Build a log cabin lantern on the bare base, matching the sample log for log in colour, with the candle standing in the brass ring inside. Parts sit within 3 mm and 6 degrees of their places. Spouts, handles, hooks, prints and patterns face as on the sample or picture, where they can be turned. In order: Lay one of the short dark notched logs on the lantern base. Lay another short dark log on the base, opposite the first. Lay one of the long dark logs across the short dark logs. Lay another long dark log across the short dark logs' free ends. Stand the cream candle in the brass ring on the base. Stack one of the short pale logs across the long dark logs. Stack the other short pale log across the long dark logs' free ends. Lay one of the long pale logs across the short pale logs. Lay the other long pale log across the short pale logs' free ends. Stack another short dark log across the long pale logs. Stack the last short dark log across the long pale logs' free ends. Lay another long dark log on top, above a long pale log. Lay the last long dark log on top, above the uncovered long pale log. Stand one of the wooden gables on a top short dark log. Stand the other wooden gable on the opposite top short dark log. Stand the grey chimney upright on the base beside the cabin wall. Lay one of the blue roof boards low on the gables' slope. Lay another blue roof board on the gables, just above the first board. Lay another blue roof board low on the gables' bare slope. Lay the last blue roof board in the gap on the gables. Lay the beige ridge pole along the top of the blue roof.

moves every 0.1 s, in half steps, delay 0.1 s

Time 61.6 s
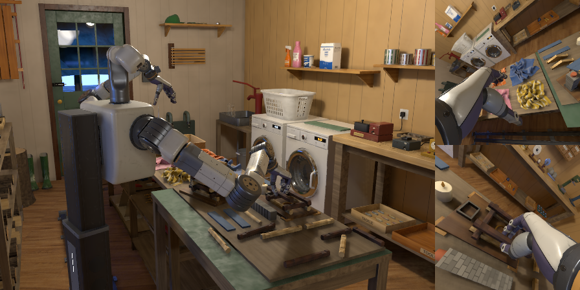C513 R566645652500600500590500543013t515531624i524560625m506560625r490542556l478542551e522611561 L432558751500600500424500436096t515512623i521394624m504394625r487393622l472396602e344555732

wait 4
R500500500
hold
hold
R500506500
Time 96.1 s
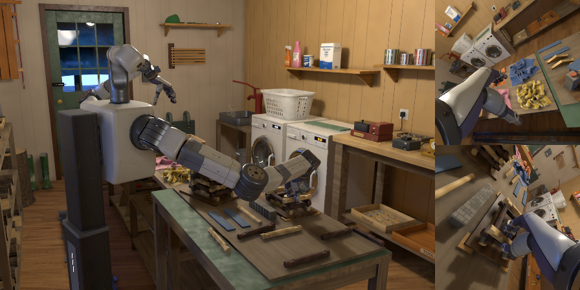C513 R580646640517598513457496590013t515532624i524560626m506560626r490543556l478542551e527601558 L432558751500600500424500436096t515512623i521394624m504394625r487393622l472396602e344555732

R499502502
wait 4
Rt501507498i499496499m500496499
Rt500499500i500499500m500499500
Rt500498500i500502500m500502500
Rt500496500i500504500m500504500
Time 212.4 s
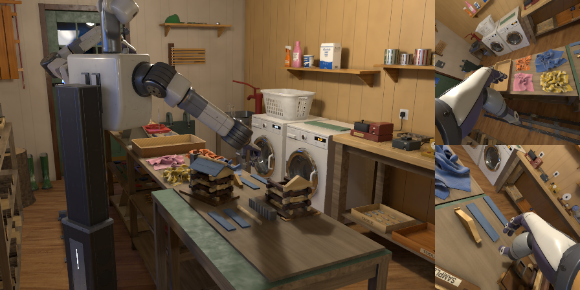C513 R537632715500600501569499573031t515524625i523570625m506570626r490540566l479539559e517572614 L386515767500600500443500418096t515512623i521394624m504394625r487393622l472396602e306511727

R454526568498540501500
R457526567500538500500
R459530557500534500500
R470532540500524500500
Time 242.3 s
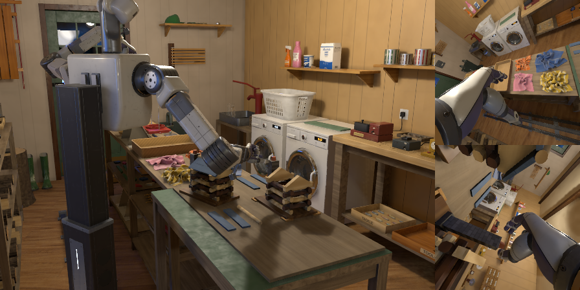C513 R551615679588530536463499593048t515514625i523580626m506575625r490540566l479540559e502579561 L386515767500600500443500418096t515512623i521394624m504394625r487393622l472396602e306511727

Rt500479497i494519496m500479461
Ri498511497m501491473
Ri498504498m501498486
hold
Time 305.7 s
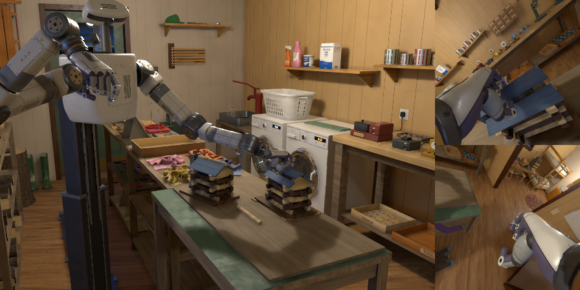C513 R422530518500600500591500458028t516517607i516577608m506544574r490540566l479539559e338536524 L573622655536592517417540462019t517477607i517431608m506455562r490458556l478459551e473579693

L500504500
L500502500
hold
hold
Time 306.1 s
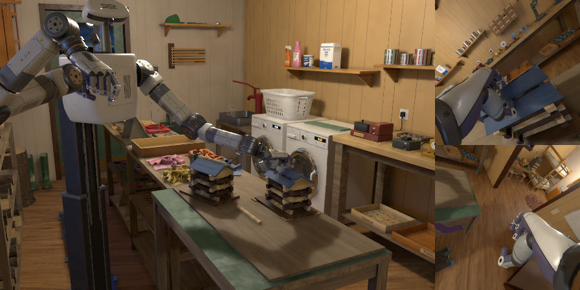C513 R422530518500600500591500458028t516517607i516577608m506544574r490540566l479539559e338536524 L573623655536592518417540462019t517477607i517431608m506455562r490458556l478459551e473580693

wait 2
Lt499497499i500504499
Lt499500500i500501500
Lt500502500i500498500
Lt500505501i500496500
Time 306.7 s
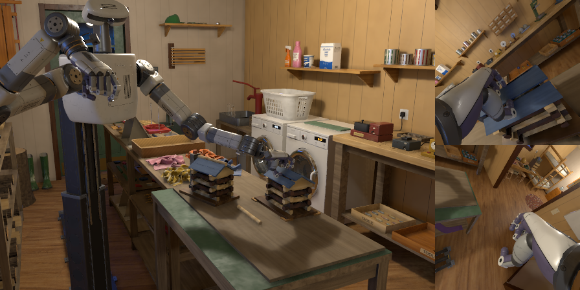C513 R422530518500600500591500458028t516517607i516577608m506544574r490540566l479539559e338536524 L573624655536592517417540462020t517478607i517430608m506455562r490458556l478459551e473580693

Lt499507500i499493499m500501503r500501502l500501502
Lt499505500m500501507r500503503l500501504
Lt499502499m500502507r500501506l500501503
Lt500499499i500499500m500501507r500501504l501501505
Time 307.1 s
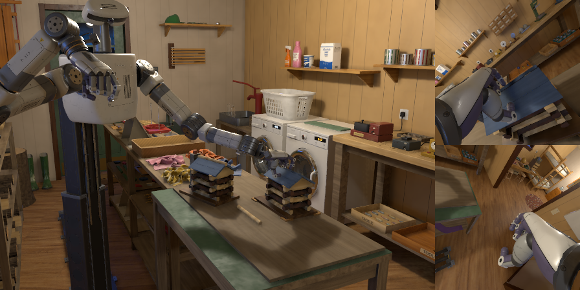C513 R422530518500600500591500458028t516517607i516577608m506544574r490540566l479539559e338536524 L573623655536592517417540462029t516484607i516423607m506457567r490460559l478460554e473580693

Lm500500505r500500503l501501504
Lm500499504r500500502l501501504
Lr500500502l500500502
Lr500500502
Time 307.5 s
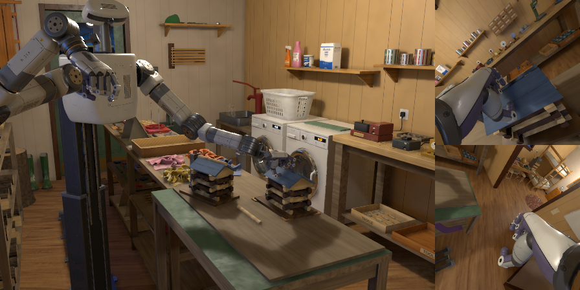C513 R422530518500600500591500458028t516517607i516577608m506544574r490540566l479539559e338536524 L573623655536592517417540462028t516483606i516423607m506457573r490460563l479461558e473580693

L500492500r500500502l500500501
L498476499r500500502
L485472494499498504500
L459486482495498511500
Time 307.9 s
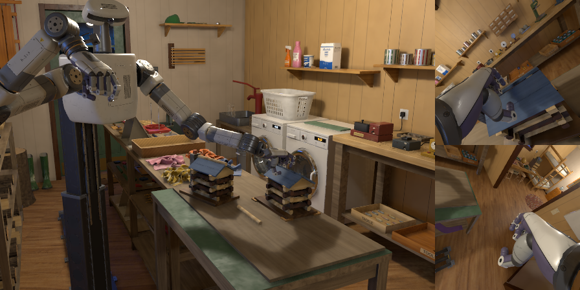C513 R422530517500600500591500458028t516517607i516577608m506544574r490540566l479539559e338536524 L573620655536592517417540461028t516483606i516423607m506456574r490460565l478461560e473580694

L438510470491500516500
L427534465490500520500
L423550462490500522500e472524494
L423556462490500522500
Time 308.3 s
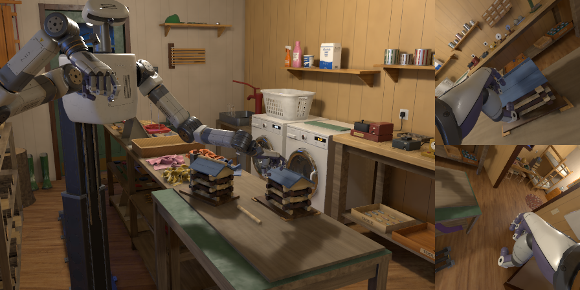C513 R422530518500600500591500458028t516517607i516577608m506544574r490540566l479539559e338536524 L559624649525596512413527459028t516483606i516423607m506456574r490460566l478461560e469584694

L425558465490500520500
L425560465490500520500
L429564466490500520500
L434570467492500521500
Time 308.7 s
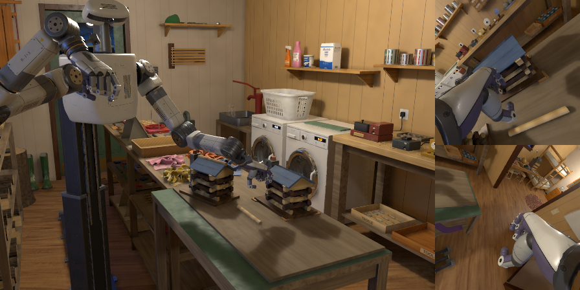C513 R422530518500600500591500458028t516517607i516577608m506544574r490540566l479539559e338536524 L543636641511599505410512458028t516483606i516423607m506456574r490460566l478461560e462589692

L447576475493500517500
L464580482495500511500
L482570491
L493554496
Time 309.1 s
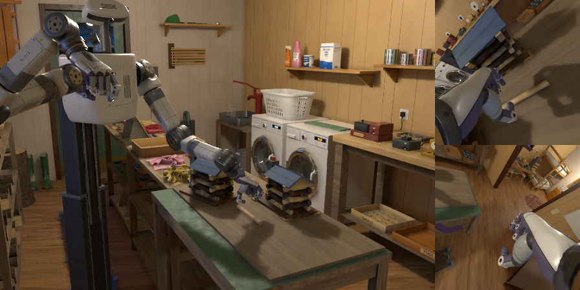C513 R422530517500600500591500458028t516517607i516577608m506544574r490540566l479539559e338536524 L533652636500600501410501457028t516483606i516423607m506456574r490460566l478461560e456592688

L498534499
L500516500
hold
hold
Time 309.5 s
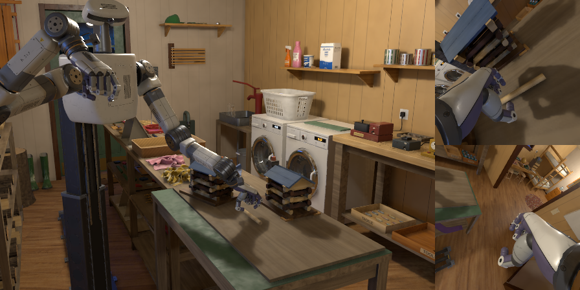C513 R422530518500600500591500458028t516517607i516577608m506544574r490540566l479539559e338536524 L532658636500600501410501457028t516483606i516423607m506456574r490460566l478461560e455592686

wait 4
L500502500t500495500i500505500
L500504500
L500504500t501496500i501505500
L500506500t501498500i501504500
L499514502499500502500
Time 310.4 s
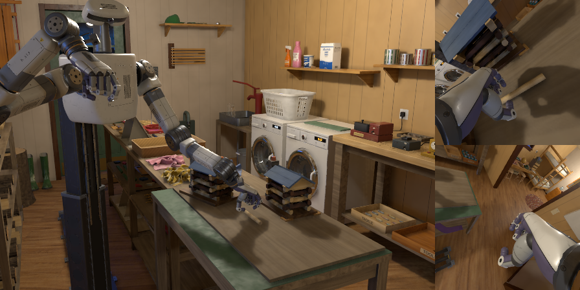C513 R422530518500600500591500458028t516517607i516577608m506544574r490540566l479539559e338536524 L532659636500600501410501457021t516478606i517428607m506456574r490460566l478461560e455592686

L499522502498500501500t500501500i500502500
L499524502t500500499i500503499
L499522502t500498500i500501500
L500516500t500498500i500502500
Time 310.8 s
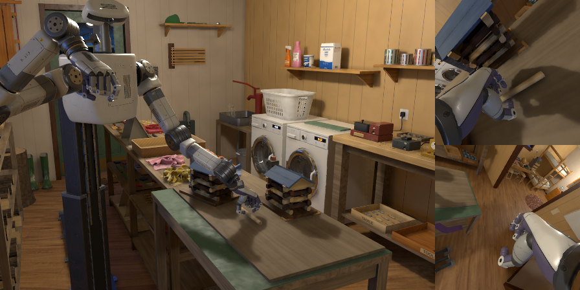C513 R422530518500600500591500458028t516517607i516577608m506544574r490540566l479539559e338536524 L532662636500600499410500457019t517478606i517431607m506456574r490460566l478461560e455591685

L500512500t500498501i500499501
L500508500t500499500
hold
hold
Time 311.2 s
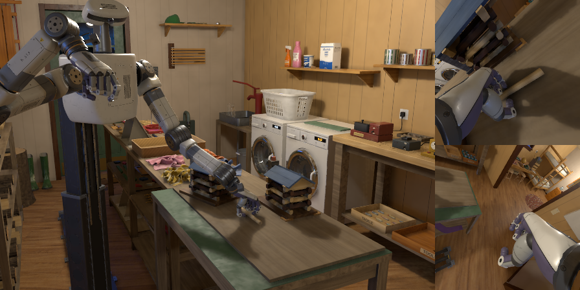C513 R422530517500600500591500458028t516517607i516577608m506544574r490540566l479539559e338536524 L532665636500600499410500457017t517476607i517431608m506456574r490460566l478461560e456591684

hold
Lt501495500i501505500
hold
Li500505500
Lt500498500i500505500
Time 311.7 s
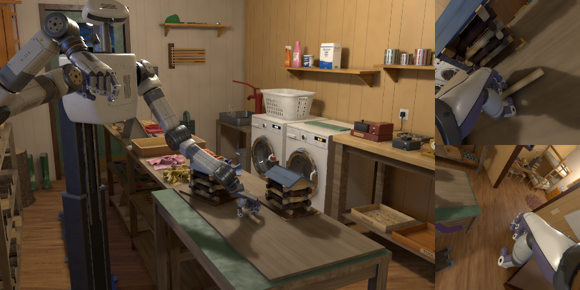C513 R422530517500600500591500458028t516517607i516577608m506544574r490540566l479539559e338536524 L532665636500600499410500457010t518471606i518435608m506456574r490460566l478461560e456591684

Li500505500
Lt500498500i501505500
Lt500497500i501505500
Lt500496500i500501500
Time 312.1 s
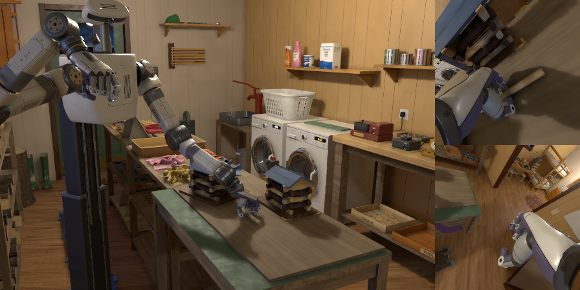C513 R422530518500600500591500458028t516517607i516577608m506544574r490540566l479539559e338536524 L532665636500600499410500457006t517469606i518440608m506456574r490460566l478461560e456591684

Lt500499499i500502498
Lt500498498i500504497m500500498r500499498l501500498
Lt501496497i501507496m500500497r500500497
Lm500500497l501500497
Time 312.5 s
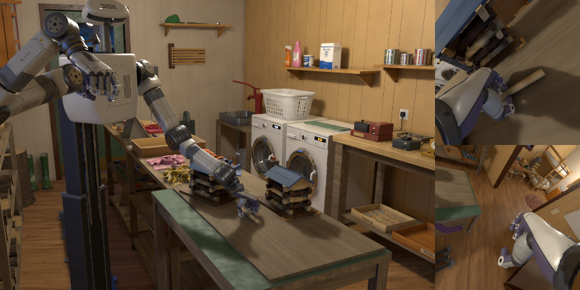C513 R422530517500600500591500458028t516517607i516577608m506544574r490540566l479539559e338536524 L532665636500600499410500457004t517468606i518441608m506456573r490460565l479461559e456591684

L500488500t500495498i501507497m500500497r500500497
L500470500m500500497r500500497l501500497
L502446501m500500497r500500497e504504522
L504420501m500500497r500500497l500500498e507502527
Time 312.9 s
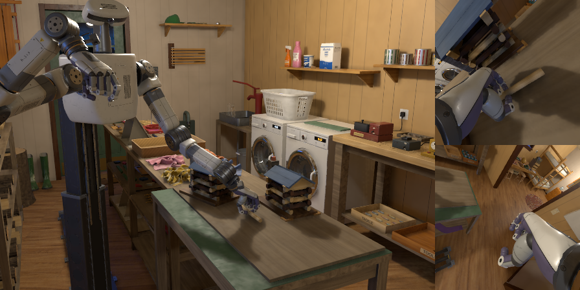C513 R422530517500600500591500458028t516517607i516577608m506544574r490540566l479539559e338536524 L532661636500600499410500457003t518467606i518441608m507456569r490460561l479461556e455592685

L513400504m500500497r500500497l500500498e514498525
L526394511e522490519
L546400521m500500497r500499498l500499498e536480514
L567412529
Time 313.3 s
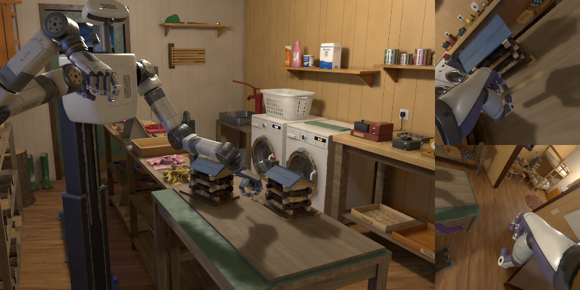C513 R422530518500600500591500458028t516517607i516577608m506544574r490540566l479539559e338536524 L536641638500600499410500457003t518467606i518441608m507456566r491460558l479461553e458591690

L581428537
L590438542m500499498r499499499l500499499
L595444545502500501500
L597446546
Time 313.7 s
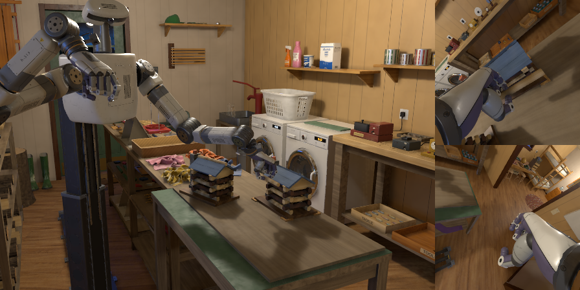C513 R422530518500600500591500458028t516517607i516577608m506544574r490540566l479539559e338536524 L553627645500600500410499457003t518467606i518441608m507456563r490459557l478459552e468584692

L594450543r500498499l500499499
L590456542
L572474532
L548500522
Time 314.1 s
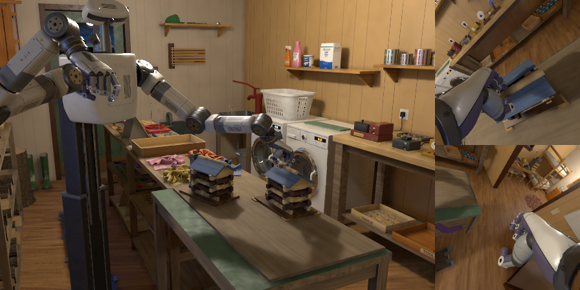C513 R422530518500600500591500458028t516517607i516577608m506544574r490540566l479539559e338536524 L572617654499600500410499457003t518467606i518441608m507455562r490457556l478458551e479572691

L522516510
L507512504
L502502501
hold
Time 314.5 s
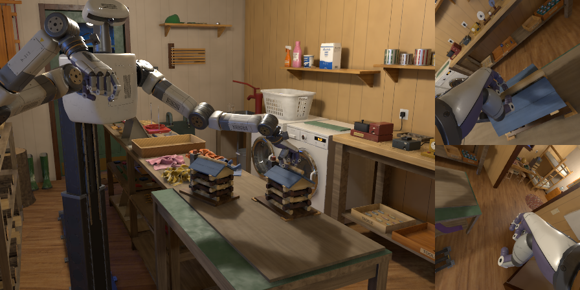C513 R422530517500600500591500458028t516517607i516577608m506544574r490540566l479539559e338536524 L577619656499600500410499457003t518467606i518441608m507455562r490457556l478458551e482567689

hold
hold
L500502500
hold
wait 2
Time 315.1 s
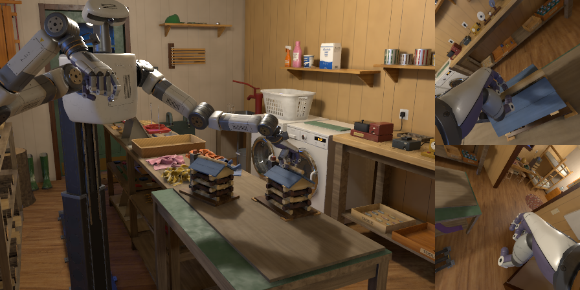C513 R422530517500600500591500458028t516517607i516577608m506544574r490540566l479539559e338536524 L577619656500600500410500457003t518467606i518441608m507455562r490457556l478458551e482567689

L499504502
L499510502498498499500
L499514502
L500514500
L500510500
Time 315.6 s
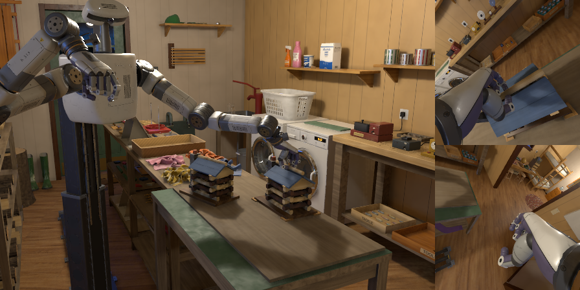C513 R422530518500600500591500458028t516517607i516577608m506544574r490540566l479539559e338536524 L577620657500600499410500457003t518467606i518441608m507455562r490457556l478458551e482567689

hold
hold
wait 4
L500502500t500498499i501504498
Lt500501500i500501500
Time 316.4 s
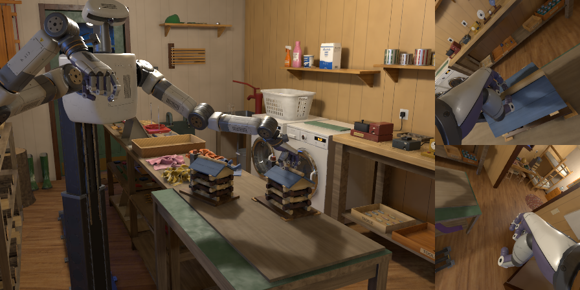C513 R422530518500600500591500458028t516517607i516577608m506544574r490540566l479539559e338536524 L577621657500600499410500456003t518467606i518441608m507455562r490457556l478458551e482567688

Lt500502500i500498500
Lt500504500i499496500
Lt499510500i498488500m500501503r500501502l500501501
Lt498519505i497476504m500501507r500503503l501503503
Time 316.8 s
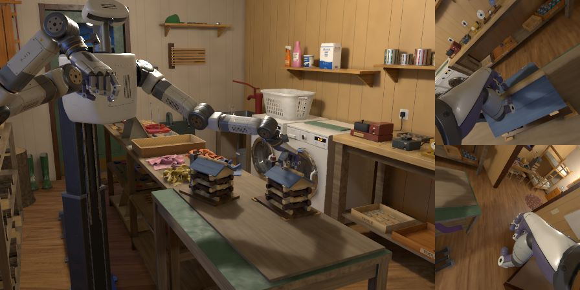C513 R422530517500600500591500458028t516517607i516577608m506544574r490540566l479539559e338536524 L577622657500600499410500456008t518470606i518438608m507455562r490457556l478458551e482567688

Lt497519513i498478513m500501509r500502506l500501504
Lt497515513i499487512m500501507r500501504l500501503
Lm500500505r500500503l501500506
Li500498503r500500502
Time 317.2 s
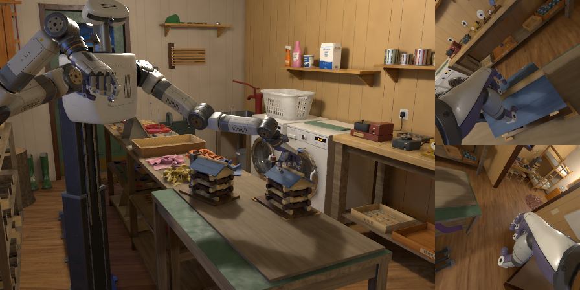C513 R422530518500600500591500458028t516517607i516577608m506544574r490540566l479539559e338536524 L577622657500600499410500456040t514491619i515414620m507457572r490459561l478460555e482567688

Lr500500502
Lt501501501m500500501r500500502
Lt501502501i500499500r500500502
Lr500500502
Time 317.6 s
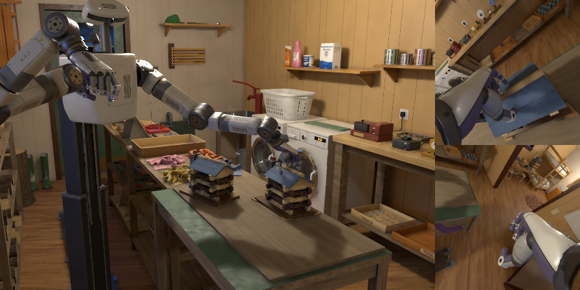C513 R422530518500600500591500458028t516517607i516577608m506544574r490540566l479539559e338536524 L577622657500600499410500456043t514493621i515412622m507457574r490460564l479460559e482567688

L500490500r500500502
L500476500
L498454501
L489434501
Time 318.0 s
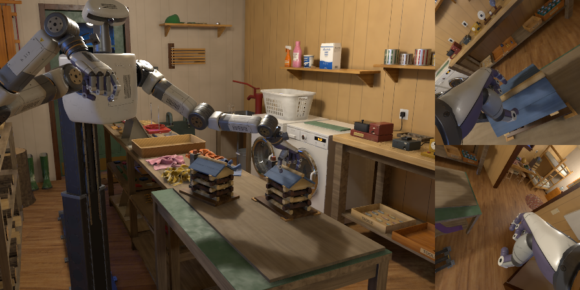C513 R422530517500600500591500458028t516517607i516577608m506544574r490540566l479539559e338536524 L577618657500600499410500456045t515494622i515412622m507457574r490460566l479460559e482567689

L468426502t499500500
L443430503e484532543
L420440503t500500499
L410452504
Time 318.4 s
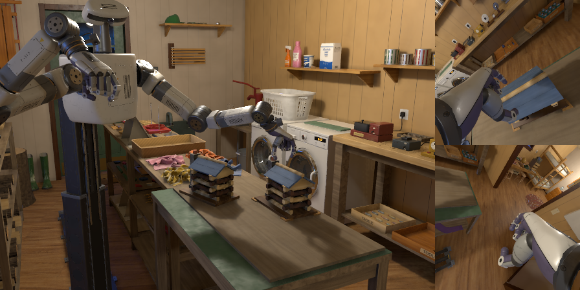C513 R422530517500600500591500458028t516517607i516577608m506544574r490540566l479539559e338536524 L569604657501600499410500456045t514494622i515412622m507457574r490460566l479460559e481571695

L406460503t501500500
L412464503
L429470501t499500501
L448480502t500501500
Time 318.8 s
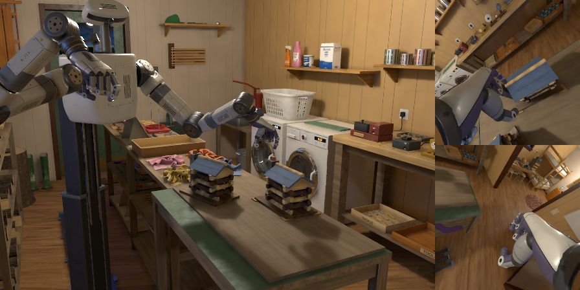C513 R422530518500600500591500458028t516517607i516577608m506544574r490540566l479539559e338536524 L550595657501600499410500457045t515494621i515412622m507457574r490460566l479460559e474579702

L468488502t500500499
L485494500
hold
hold
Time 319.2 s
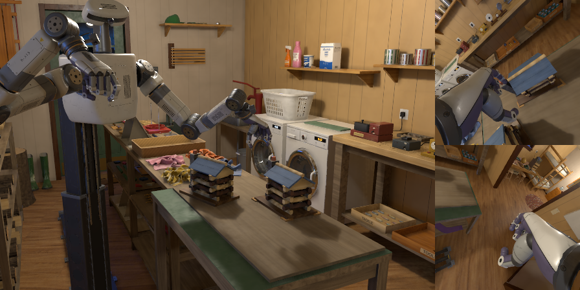C513 R422530518500600500591500458028t516517607i516577608m506544574r490540566l479539559e338536524 L544593658500600499410500456045t515494621i515412622m507457574r490460566l479460559e472582703

Lt499500501
hold
hold
hold
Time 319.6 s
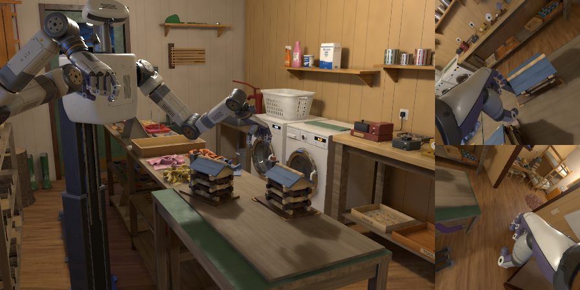C513 R422530517500600500591500458028t516517607i516577608m506544574r490540566l479539559e338536524 L544593658500600499410500456045t514494622i515412622m507457574r490460566l479460559e472582703

hold
hold
hold
hold
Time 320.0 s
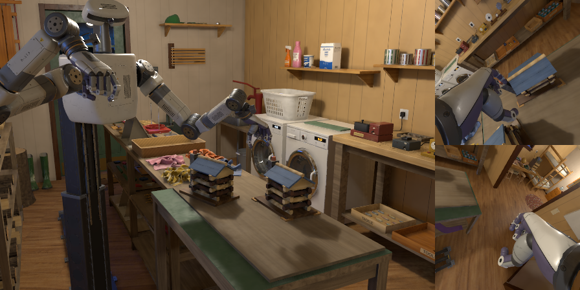C513 R422530518500600500591500458028t516517607i516577608m506544574r490540566l479539559e338536524 L544593658500600499410500456045t514494622i515412622m507457574r490460566l479460559e472582703

done
